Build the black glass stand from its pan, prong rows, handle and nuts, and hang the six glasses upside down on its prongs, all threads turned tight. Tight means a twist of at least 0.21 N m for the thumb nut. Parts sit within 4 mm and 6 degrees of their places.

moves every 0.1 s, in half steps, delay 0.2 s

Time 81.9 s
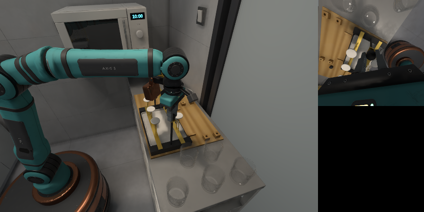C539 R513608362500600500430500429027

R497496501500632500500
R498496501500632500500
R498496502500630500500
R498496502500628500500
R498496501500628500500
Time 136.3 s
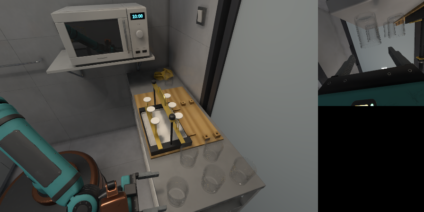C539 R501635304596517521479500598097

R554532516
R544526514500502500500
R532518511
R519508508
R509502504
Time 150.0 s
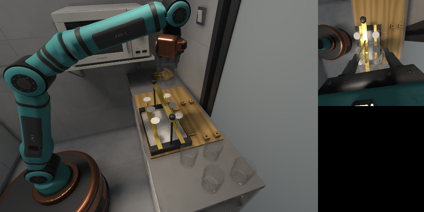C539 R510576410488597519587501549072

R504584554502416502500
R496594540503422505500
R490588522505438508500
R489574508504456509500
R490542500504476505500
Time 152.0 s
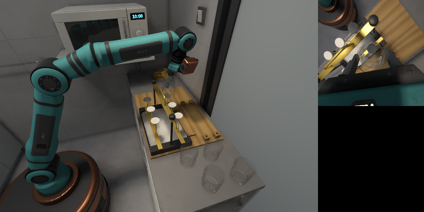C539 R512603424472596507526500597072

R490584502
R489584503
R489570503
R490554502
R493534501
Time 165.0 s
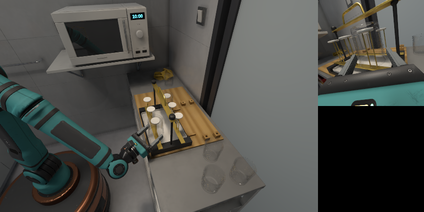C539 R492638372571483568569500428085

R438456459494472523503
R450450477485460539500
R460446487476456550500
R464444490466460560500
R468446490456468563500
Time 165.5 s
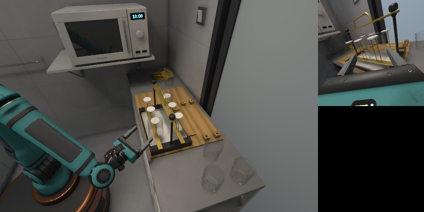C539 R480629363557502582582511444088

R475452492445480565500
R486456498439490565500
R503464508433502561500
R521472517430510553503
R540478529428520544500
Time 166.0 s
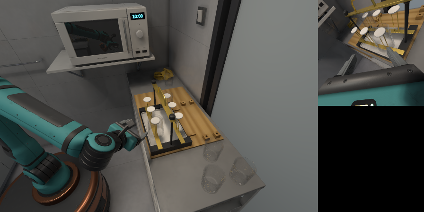C539 R475619362531552579580530448088

R553482534430526532500
R555484537435530519500
R553484534446530507500
R543486529459526499500
R532488520471520495500
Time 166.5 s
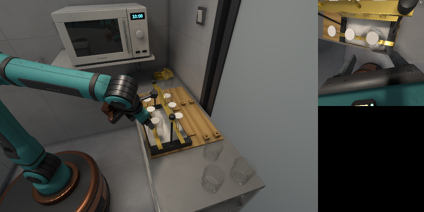C539 R487615369521593531559514420091

R517492512483512495500
R507496505490506497500
hold
hold
hold
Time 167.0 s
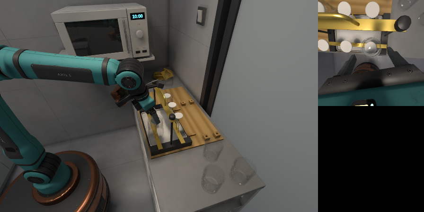C539 R492614372525596515551500414091

R500504502
R502516504500500500497
R508536508
R514554508498502500497
R514556510
R512548508
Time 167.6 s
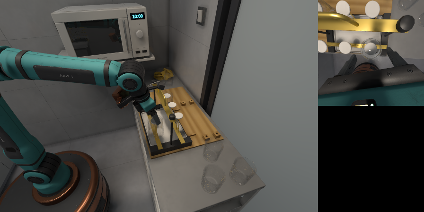C539 R493617372525596515551500414088

R506528506
R502514502
hold
hold
hold
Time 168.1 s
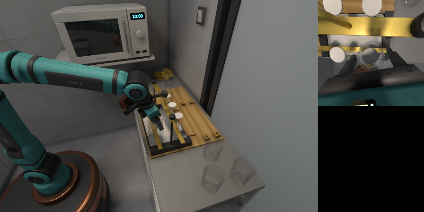C539 R496626374525596514550499414087

R498498502500500500460
R498498502500500500460
R498498502500500500460
R498498500500500500490
R498498500500500500490
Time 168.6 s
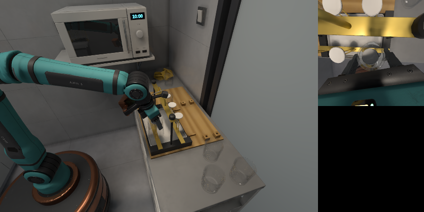C539 R496627374525596514550499414073

R498498500500500500490
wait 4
R494482500
R494460498
R490420498500494500500
R490384498500488500500
R490360500500476500500
R490352504498466500500
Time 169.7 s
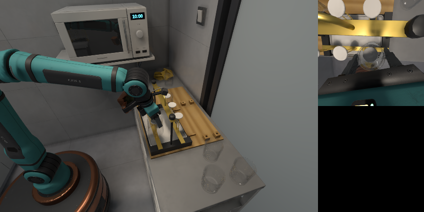C539 R495621374525596514551499414073

R494360508498454502500
R499372512494444503500
R506392515491432505500
R510408521491424506500
R519426528490418506500
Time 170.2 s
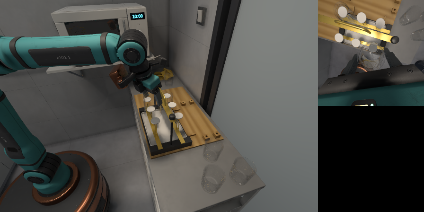C539 R494590375519596519573499432073

R531440537492414505500
R551458554494412504500
R568474569496412502500
R578494578499414502500
R579508580500414500500
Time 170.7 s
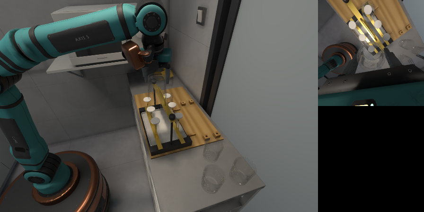C539 R500574381502598518599500490073

R566524571503414501500
R551538558503412501500
R533552544503412501500
R519564532502414502500
R508580524504418504500
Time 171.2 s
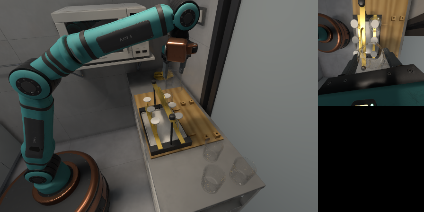C539 R516577398489598515583501555073

R499588516505424509500
R493588508505440512500
R490574502505458512500
R488542499504478508500
R493516499
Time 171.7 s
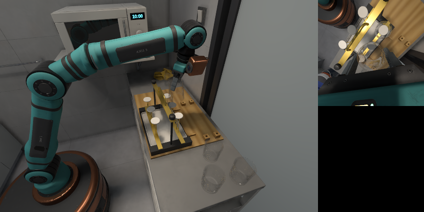C539 R519596403477597507535502593073

hold
hold
hold
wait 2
R497506500
R494520500
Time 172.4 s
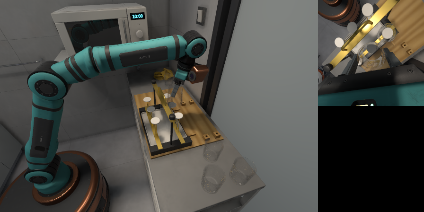C539 R518602403473596507526501596073

R493548499
R490570499500498500500
R489582500
R486582503
R487568504
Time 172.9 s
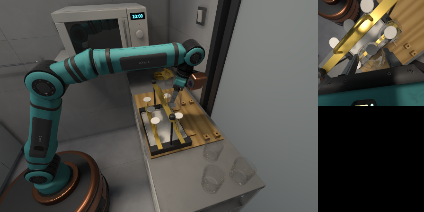C539 R517612403472596507526501597073

R489554503
R493532501501500499500
R496518501501500499510
R496506501500500500507
hold
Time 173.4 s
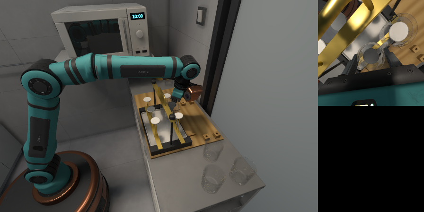C539 R515626403473596507525500597080

hold
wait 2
R500488500
R504474499
R511448497500500497500
R516422496
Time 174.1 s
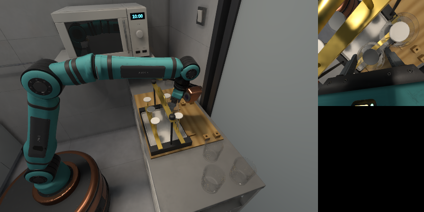C539 R516626403472596507525501597080

R520394494500500494500
R520380491503498494500
R516388479514492491500
R513410464529482485504
R510450437548470476500
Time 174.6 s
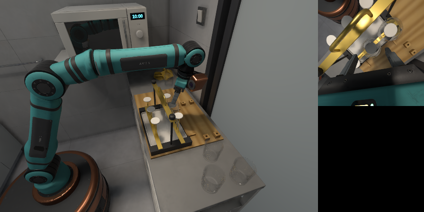C539 R520609402475597507525500597080

R508484418564462464500
R508510405570462452500
R508516400568466444504
R510516398562476435500
R513516397556484429500
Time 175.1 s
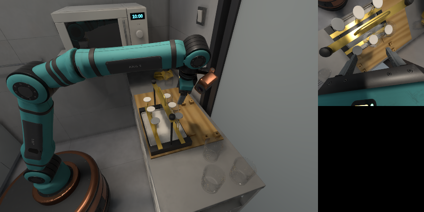C539 R523599388489592538499461592084

R512512392546496423500
R513512391535504420504
R514512387523514420500
R514514384514522421500
R514514382504530423500
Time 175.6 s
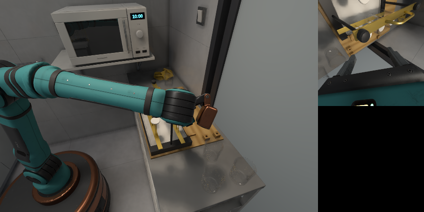C539 R526603362531560573456441567092

R514516379495536426504
R513516377485542433500
R511518375477544441500
R510524379471546451500
R510534387469546460500
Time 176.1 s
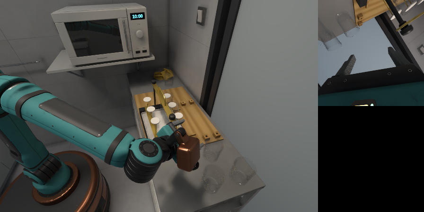C539 R530606337571532563446467578096

R512562413474538472500
R513588443480526483503
R516608474488514493500
R516608493
R510580503
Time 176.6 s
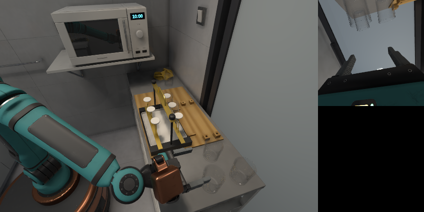C539 R532617314593517532468498595097

R505548503500502500500
R500518504
hold
hold
hold
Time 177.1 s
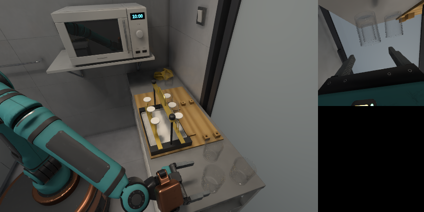C539 R535634313594517528471500596099

hold
R504500502
R513506505
R532518512
R549526518500500500497
R557532520
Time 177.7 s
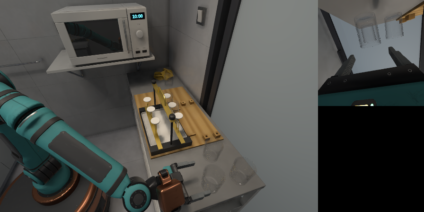C539 R538636314594517529471500596099

R557534520
R547526517
R534520513
R520508506
R509502505
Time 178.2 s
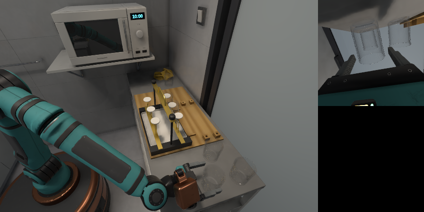C539 R550643318594518529471500596096

R503498504
hold
hold
R498498499500500500460
R498498499500500500460
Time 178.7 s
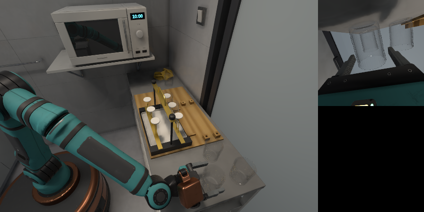C539 R551644319594517529471500596096

R499496502500500500460
R499496502500500500490
R499496502500500500490
R497496501500500500490
hold
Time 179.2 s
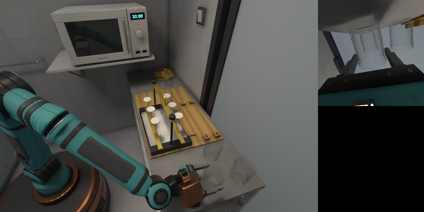C539 R552644319594518529471500596078

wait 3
R494484499
R489466499
R478432500504500500500
R461408505514500503500
R435406521535500507500
R411420537556502513500
R392436549572502518500
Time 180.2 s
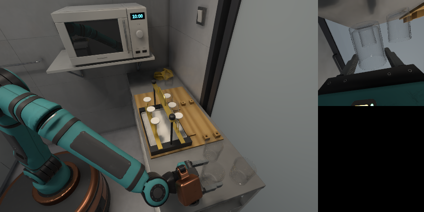C539 R548635319594518529471496596078

R387440553580500521500
R386444554581498522500
R389448554583498524500
R395454555580496525500
R404458553579494527500
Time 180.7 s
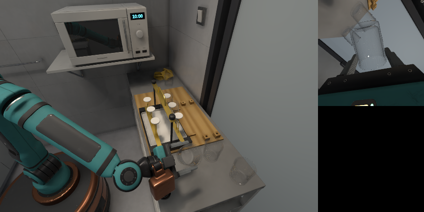C539 R526620329592512537476445580078

R416466548579492527500
R429474546580492530500
R442484543579492531500
R452488542579490532500
R461494540578488534500
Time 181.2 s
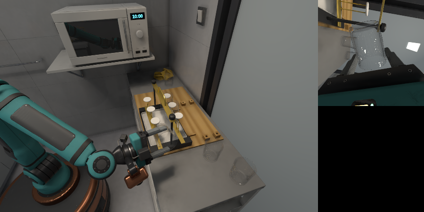C539 R504611341588505547493403524078

R464496539577486535500
R464498539576486536500
R464496539575484538500
R465496538572484539500
R465498538572482540500
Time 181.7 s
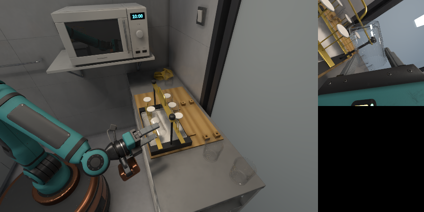C539 R496611349584498554517406470078

R465498538572480540500
R464498539572478543500
R465498538570478542500
R468498539567478543500
R479500539558478539500
